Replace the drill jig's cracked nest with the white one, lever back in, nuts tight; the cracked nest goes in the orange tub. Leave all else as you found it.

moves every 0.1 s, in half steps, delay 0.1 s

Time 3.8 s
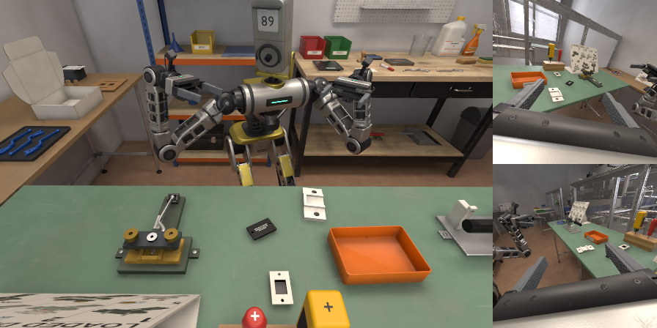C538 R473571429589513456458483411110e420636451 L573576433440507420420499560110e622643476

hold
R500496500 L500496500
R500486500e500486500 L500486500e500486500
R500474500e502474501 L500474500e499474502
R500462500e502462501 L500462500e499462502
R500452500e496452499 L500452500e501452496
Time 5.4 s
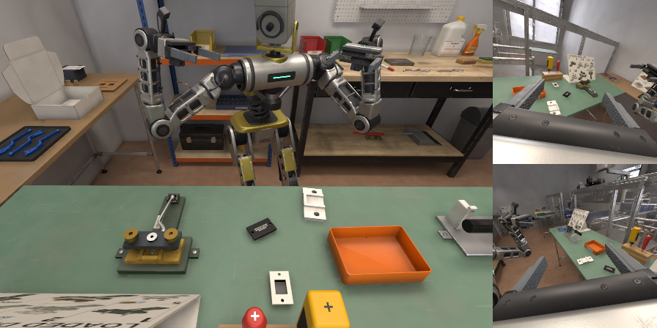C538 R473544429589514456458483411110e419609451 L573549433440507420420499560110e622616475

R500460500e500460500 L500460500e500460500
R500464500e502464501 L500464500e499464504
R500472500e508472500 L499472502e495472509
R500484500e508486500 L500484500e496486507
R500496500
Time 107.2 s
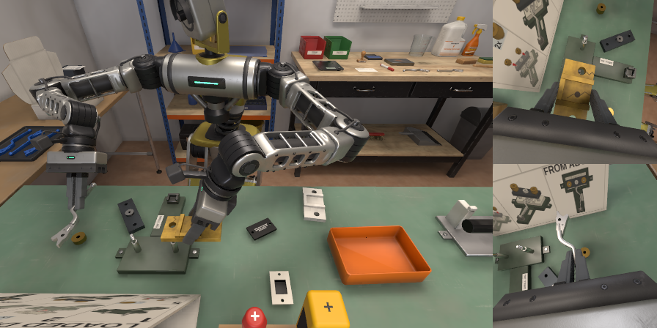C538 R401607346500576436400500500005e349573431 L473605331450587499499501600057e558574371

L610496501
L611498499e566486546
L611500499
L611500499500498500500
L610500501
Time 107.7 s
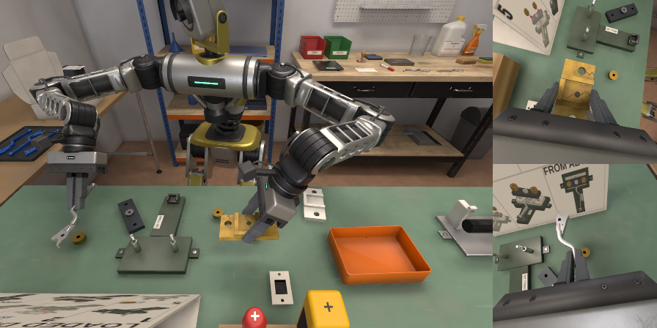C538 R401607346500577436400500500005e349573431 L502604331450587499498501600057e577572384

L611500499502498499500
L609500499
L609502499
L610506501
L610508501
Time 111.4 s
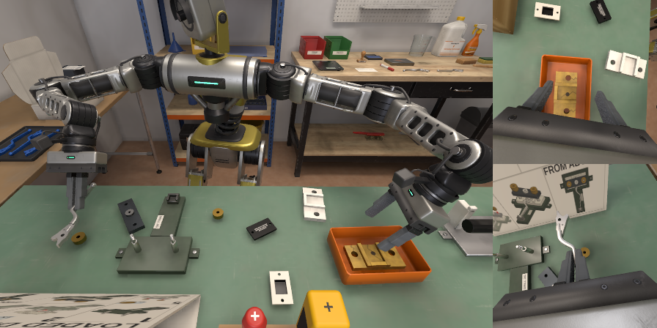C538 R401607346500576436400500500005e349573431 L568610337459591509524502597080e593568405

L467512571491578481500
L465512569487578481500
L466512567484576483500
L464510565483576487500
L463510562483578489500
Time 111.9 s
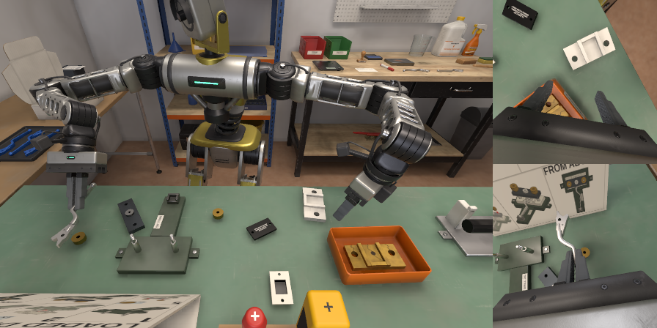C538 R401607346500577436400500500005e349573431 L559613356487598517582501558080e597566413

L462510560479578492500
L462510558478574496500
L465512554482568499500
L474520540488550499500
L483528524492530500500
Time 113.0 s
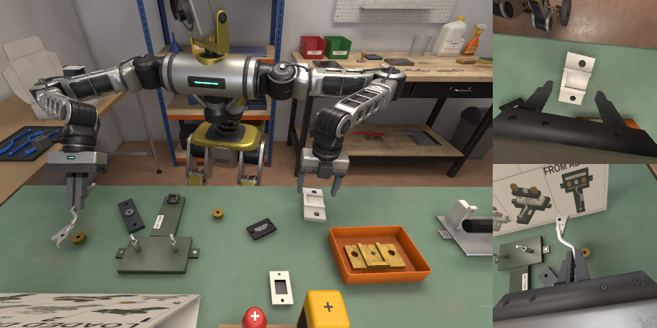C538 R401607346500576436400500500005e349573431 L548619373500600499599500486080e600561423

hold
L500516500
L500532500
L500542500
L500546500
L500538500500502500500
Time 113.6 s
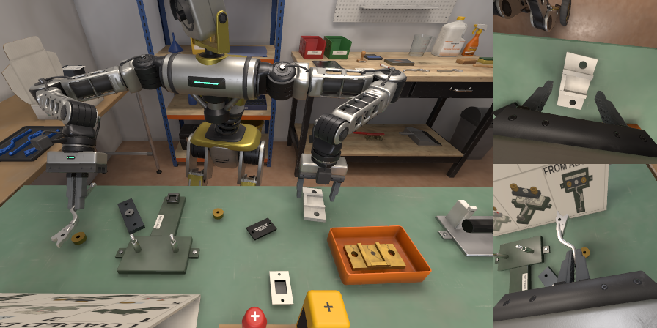C538 R401607346500576436400500500005e349573431 L548626372500600500599500486080e599562422

L500528500
L500514500500500500500
hold
hold
L500500500500500500460
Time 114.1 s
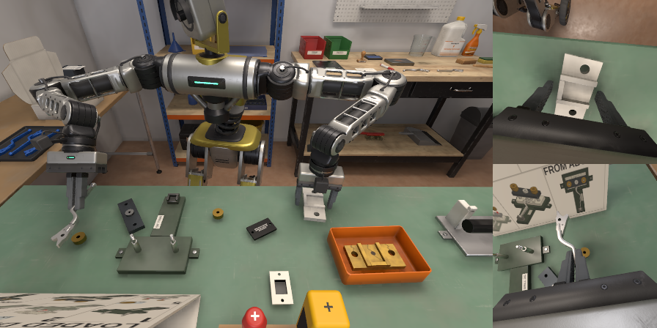C538 R401607346500576436400500500005e349573431 L548631372500600500599500485080e599563421

L500500500500500500460
L500500500500500500460
L500500500500500500490
L500496500500500500490
L500480500500500500490
L500462500
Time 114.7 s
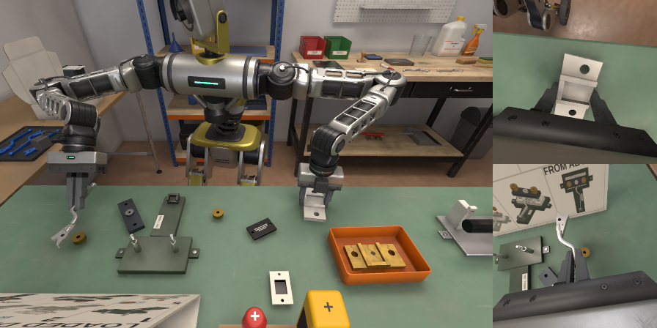C538 R401607346500577436400500500005e349573431 L548631373500600500599500485057e599563421

L500450500
L500446500
L500448500
L500456500
L500474500
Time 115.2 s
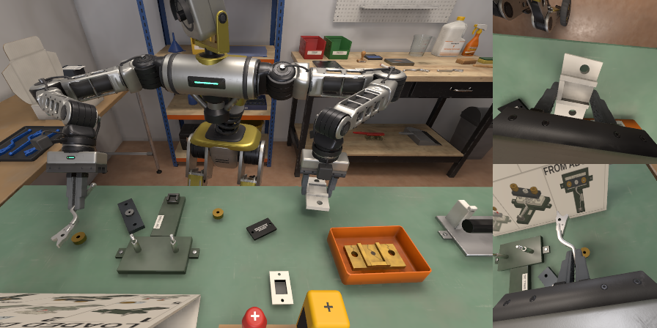C538 R401607346500576436400500500005e349573431 L548618372500600500599500485057e600561423

hold
hold
hold
hold
L479498492500490500500
L457496483500480500500
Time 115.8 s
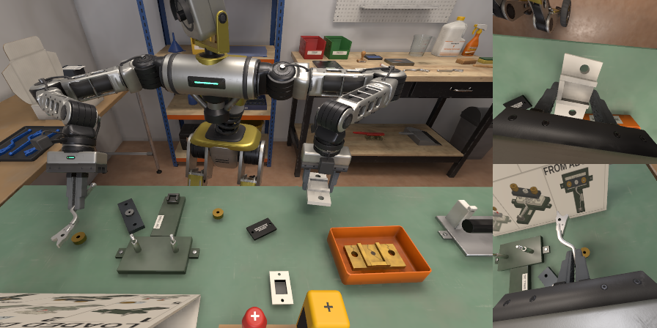C538 R401607346500576436400500500005e349573431 L548616372500600500599500486057e599562421

L435496473500468500500
L420494466500460500500e464532404
L413492464500458500500e454530401
L413492464498458499500
L412494466499458502500
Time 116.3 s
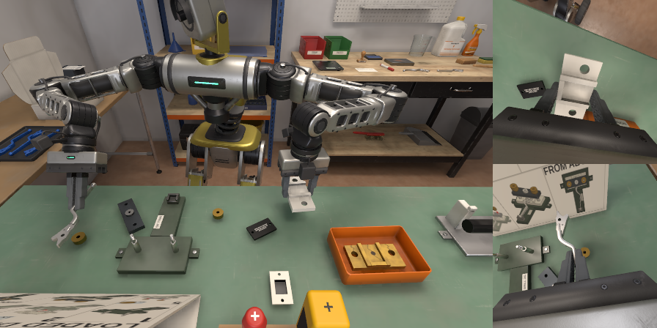C538 R401607346500577436400499500005e349573431 L531614365500600500599500514057e592569402

L413494464499456502500
L413494464500456500500
L412494466500458500500
L412492466499458502500e422492438
L412492466498456501500e424484446
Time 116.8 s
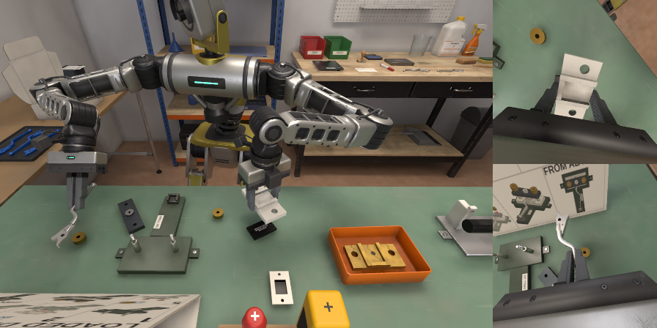C538 R401607346500577436400499500005e349573431 L507613356500600501586499551057e573575381

L413492464498456501500e420486452
L413494464499458502500e421482458
L413494464500458500500e419476464
L413492464498458499500e415476469
L412494466498458501500
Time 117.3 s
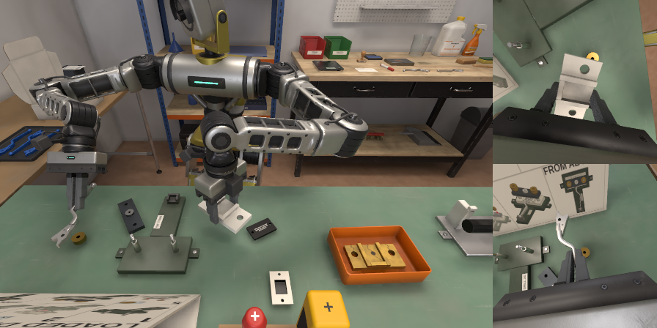C538 R401607346500576436400499500005e349572431 L482611345500600501556499583057e547568366

L413494464499458502500
L413492464499456502500
L415492464499456502500
L415492464498458501500
L418496466498462499500
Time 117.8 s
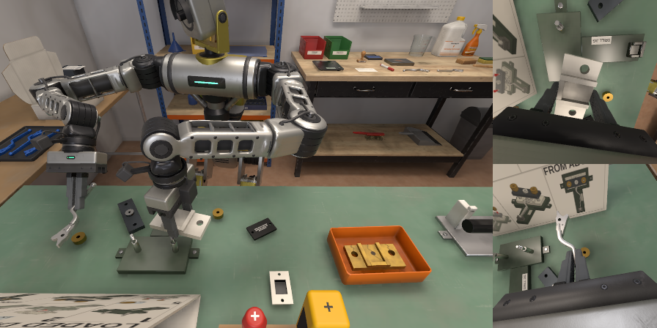C538 R401607346500577436400499500005e349573431 L461609337500600501523499597057e527566364

L438506476500472500500
L465514485499482502500
L488512492
L497504497
L498500499500500500500
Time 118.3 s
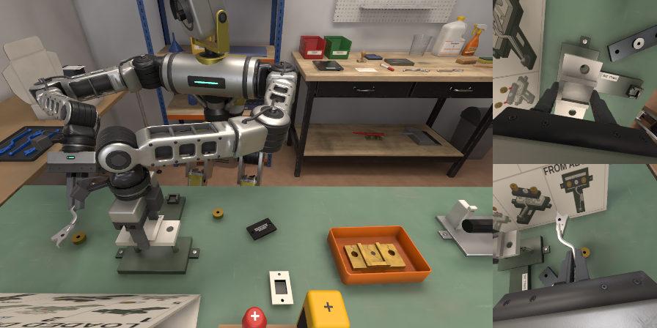C538 R401607346500577436400500500005e349573431 L447611331500600500501500600057e510565365

hold
hold
hold
L502510501
L500522500
L500530500500498500500
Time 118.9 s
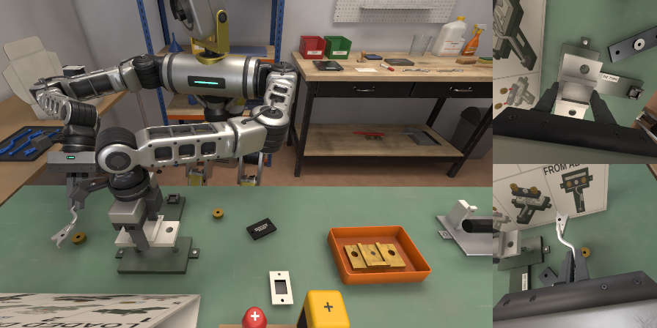C538 R401607346500576436400500500005e349573431 L447613331500600500501500600057e510566365

L500530500
L500528500
L500524500
L500516500
hold
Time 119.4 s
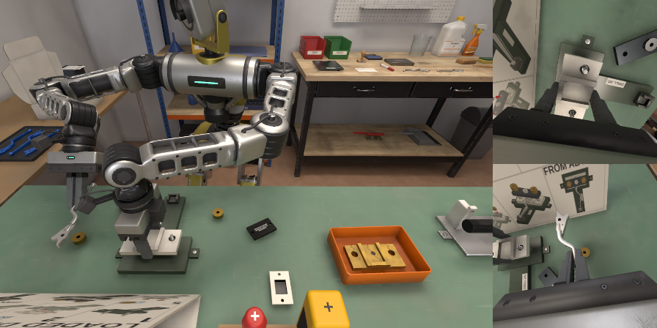C538 R401607346500577436400500500005e349573431 L447619331500600500500500600057e511569365

hold
hold
hold
L500516500
L500532500
L500538500
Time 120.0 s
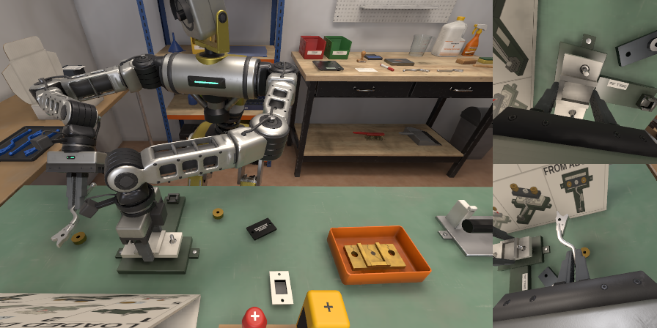C538 R401607346500576436400500500005e349573431 L447622331500600500500500600057e511570366

L500530500500500500515
L499516502
hold
hold
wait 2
R522500504 L501476498
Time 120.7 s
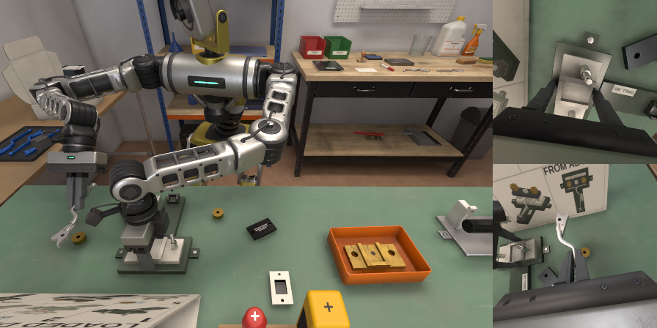C538 R401607346500576436400500500005e349573431 L447628331500600500500500600072e510573366

R548502508500504500500 L502448499
R578502510500506500500 L504418501
R596504514500506500500 L510406503499496502474
R604504514500506500500 L534426512497484503500
R604504514500506500500 L562458522496472507500
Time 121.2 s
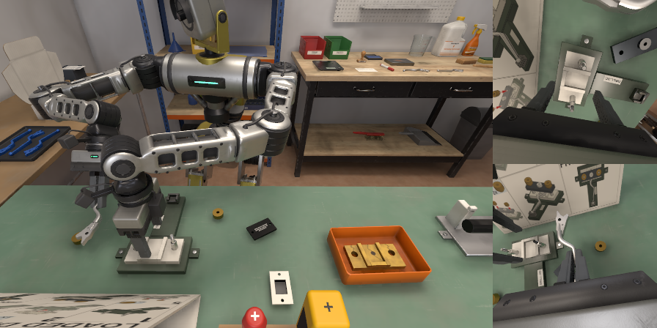C538 R418608348497576436400500504005e359577416 L449610332499600499497501600047e515565364

R606504515500506500500e576510418 L578484527495466509500
R600506515500506500500 L581492530495464511500
R578516510500506500500 L581496530495462511500
R552528507 L583496531497462512500
R526538505 L583496531497464510500
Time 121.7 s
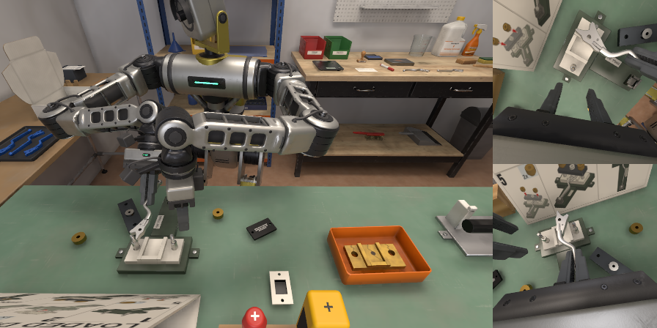C538 R441610351494577436400499509005e375579401 L467606338492599493469504595046e538567364

R508538502 L581496530497464510500
R500524500 L581496530495462509500
R500508500 L581496528495462509500
L570496525498468508500
L555498520498476506500
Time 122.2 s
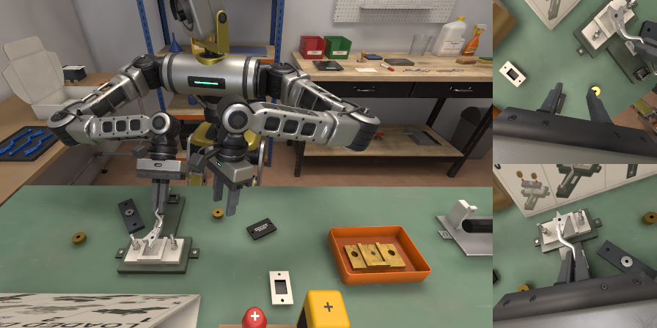C538 R444617352494577436400500509005e377583400 L489604346486598484439504579046e563569373

L530500511499488504500
hold
hold
hold
hold
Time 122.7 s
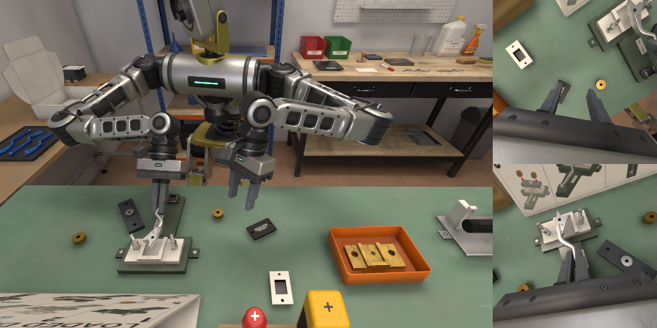C538 R444617352494577436400500509005e377583400 L496604349485597482431503572046e571569379

R500510500500502500500
R499522498
R501526498498502499500
R500522500
R500520500
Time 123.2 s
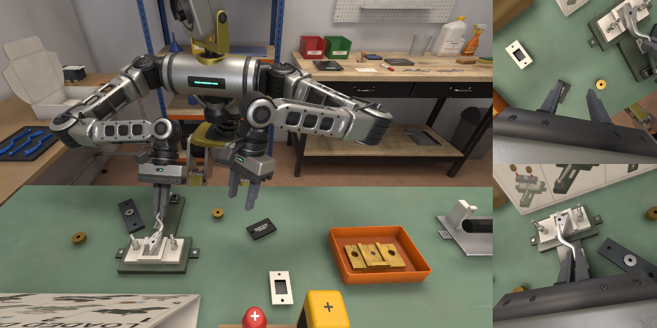C538 R444622352493576436401500511005e378586401 L496604349485597482431503572046e571569379

R500520500
hold
R500502500
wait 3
R500502500502500501517
hold
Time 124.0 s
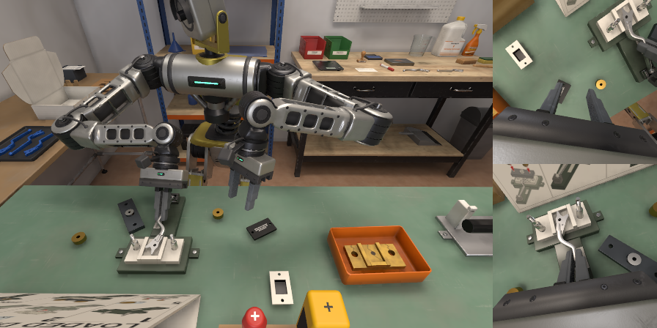C538 R444624352493576436401500511007e378587401 L496604349485597482431503572046e571569379

hold
hold
R500486500
R500464500
R493450502498494499538
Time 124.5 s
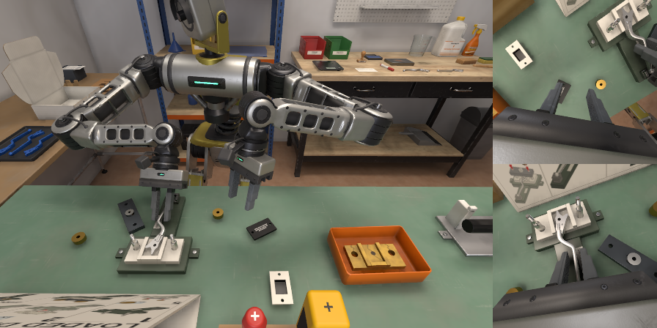C538 R444623352493577436401500511022e378586400 L496604349485597482431503572046e571569379

R479454506498482499500
R466468509498472499500
R461486512498466499500
R459498513498462499500e425478570
R458502515498462499500
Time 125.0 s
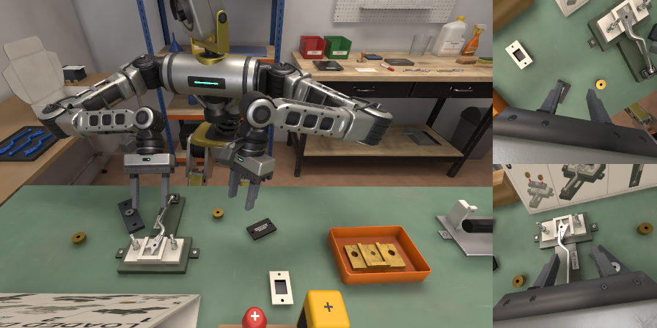C538 R437614354507575435401500489060e362580412 L496604349485597482431503572046e571569379

R458502515498462499500
R458502517498462499500
R458502517498462499500
R459502517499462498500
R463508514497468497500
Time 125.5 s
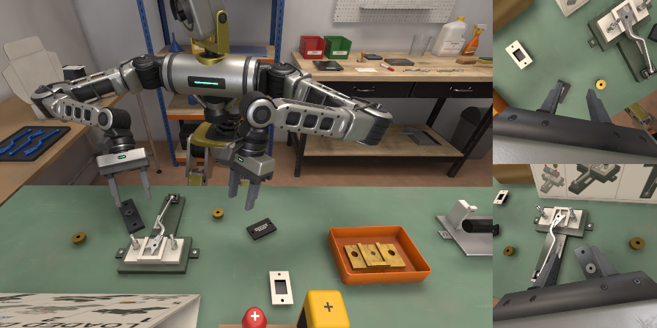C538 R426615358530574440410500456060e349574433 L496604349485597482431503572046e571569379

R472520509496476499500
R484524506498486501500
R495514503500494500500
R498504499
hold
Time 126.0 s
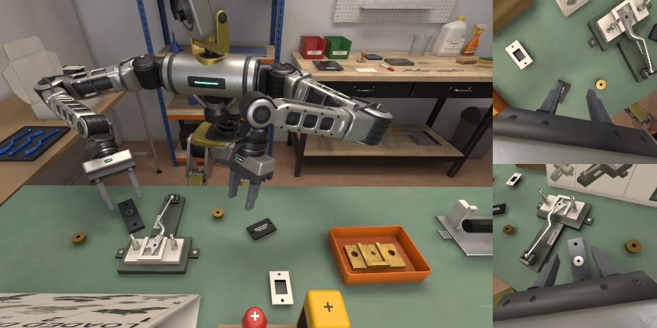C538 R421618360540573444418500442060e346574440 L496604349485597482431503572046e571569379

R500500500
hold
hold
R500514500
R500532500
R500544500
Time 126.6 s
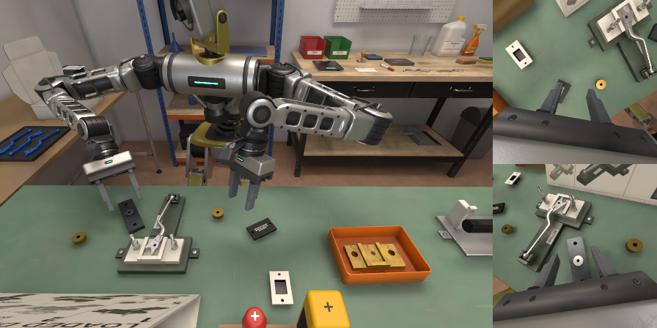C538 R421621360540573444418500442060e347575440 L496604349485597482431503572046e571569379

R500544500
R500536500
R500526500e504504495
R500514500
hold
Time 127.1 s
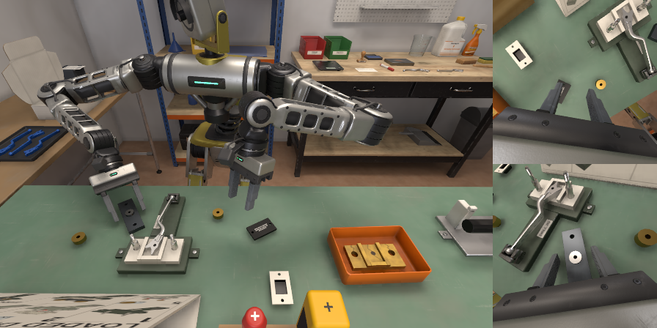C538 R421630360540573444418500442060e347578439 L496604349485597482431503572046e571569379

hold
R500500500500500500460
R500500500500500500460
R500500500500500500460
R500500500500500500490
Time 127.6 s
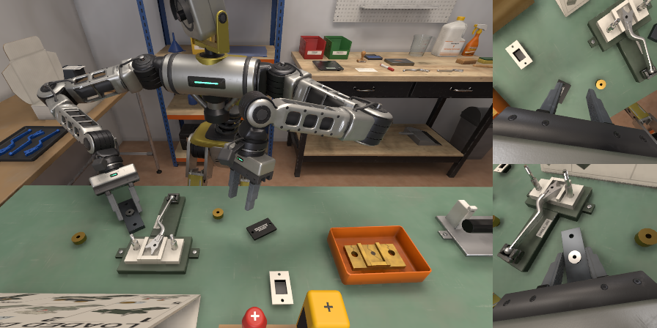C538 R421630360540573444418500442040e347578439 L496604349485597482431503572046e571569379

R500496500499500502490
R500482500499500502490
R500462500500500500500
R500444500
R500438500
R500444500
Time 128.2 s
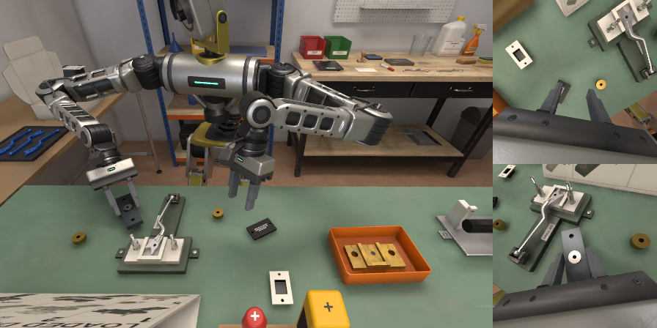C538 R421623360539573444418500442040e347575439 L496604349485597482431503572046e571569379

R500454500
R500472500
hold
hold
hold
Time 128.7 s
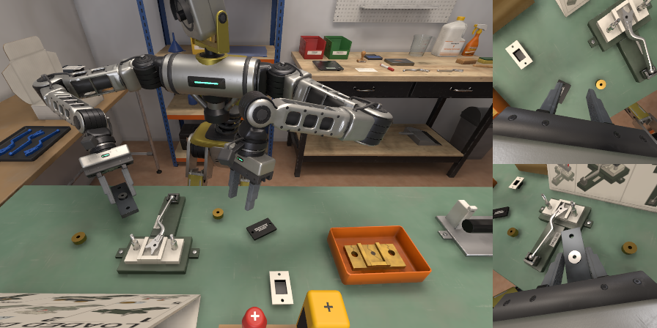C538 R421614360539573444418500442040e346572439 L496604349485597482431503572046e571569379

hold
R512490489500488500500 L489508509505492497500
R526480476500476500500 L478518519510484495500
R533472466500470500500 L467526526512478493500
R535472465498466499500 L464530529513474491500
R538476463498464499500 L461530532513472491500
